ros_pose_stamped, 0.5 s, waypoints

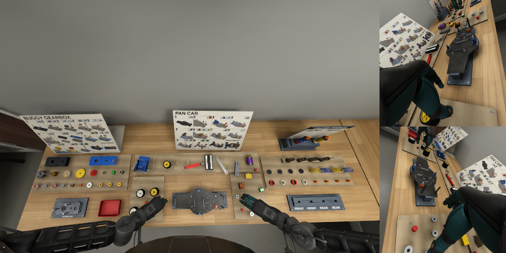R 82 -312 109, 1 1 -100, 57 82 1, 96, tips 15 -12 123, 21 106 124, 4 106 125, -13 107 122. L 89 157 69, 1 -1 -100, -62 78 -1, 28, tips 15 -17 124, 15 -77 125, 6 -44 74, -10 -40 66. Base. Head 0 69. Camera 216 0 887, 36 0 -93, 0 -100 0
right_pose: {position: {x: 0.0815, y: -0.3125, z: 0.1092}, orientation: {x: 0.299, y: 0.954, z: 0.005, w: 0.003}}
right_gripper: {position: 0.0960}
right_thumb: {thumb_x: 0.0150, thumb_y: -0.0121, thumb_z: 0.1231}
right_index: {index_x: 0.0211, index_y: 0.1057, index_z: 0.1242}
right_middle: {middle_x: 0.0040, middle_y: 0.1063, middle_z: 0.1253}
right_ring: {ring_x: -0.0125, ring_y: 0.1067, ring_z: 0.1216}
left_pose: {position: {x: 0.0891, y: 0.1571, z: 0.0692}, orientation: {x: -0.330, y: 0.944, z: -0.004, w: 0.001}}
left_gripper: {position: 0.0284}
left_thumb: {thumb_x: 0.0150, thumb_y: -0.0168, thumb_z: 0.1242}
left_index: {index_x: 0.0150, index_y: -0.0769, index_z: 0.1253}
left_middle: {middle_x: 0.0058, middle_y: -0.0436, middle_z: 0.0741}
left_ring: {ring_x: -0.0098, ring_y: -0.0400, ring_z: 0.0660}
base: {forward: 0.0000, left: 0.0000, turn_left: 0.000}
head: {pan: -0.002, tilt: 1.201}

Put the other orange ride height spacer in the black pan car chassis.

right_pose: {position: {x: 0.0817, y: -0.3125, z: 0.1092}, orientation: {x: 0.299, y: 0.954, z: 0.005, w: 0.003}}
right_thumb: {thumb_x: 0.0149, thumb_y: -0.0120, thumb_z: 0.1231}
left_pose: {position: {x: 0.0925, y: 0.2500, z: 0.0426}, orientation: {x: -0.362, y: 0.932, z: 0.001, w: -0.002}}
left_gripper: {position: 0.0279}
left_thumb: {thumb_x: 0.0151, thumb_y: -0.0171, thumb_z: 0.1242}
left_index: {index_x: 0.0149, index_y: -0.0769, index_z: 0.1253}
left_middle: {middle_x: 0.0067, middle_y: -0.0428, middle_z: 0.0732}
left_ring: {ring_x: -0.0098, ring_y: -0.0400, ring_z: 0.0655}
head: {pan: -0.005, tilt: 1.201}
